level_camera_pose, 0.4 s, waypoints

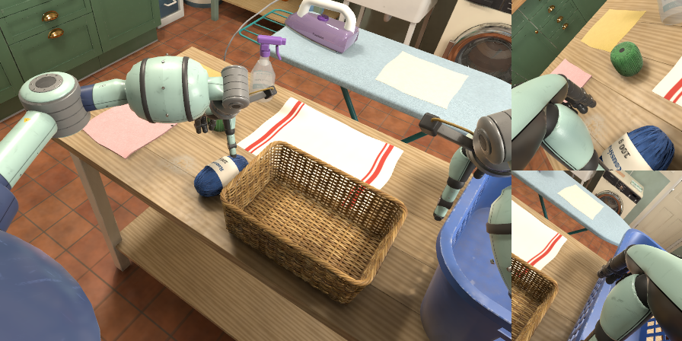R 329 429 381, 0 100 0, 57 0 82, 96, tips 15 -12 123, 21 106 124, 4 106 125, -13 107 122. L -43 622 675, 6 99 -8, 54 -10 -84, 96, tips 15 12 123, 21 -106 124, 4 -106 125, -13 -107 122. Camera 772, 5 73 68, 100 -7 0
R582607345500600500557500582096t500500500i500500500m500500500r500500500 L489656419506599492554490416096t500500500i500500500m500500500r500500500

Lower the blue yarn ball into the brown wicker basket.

L491676416507599491564489424096
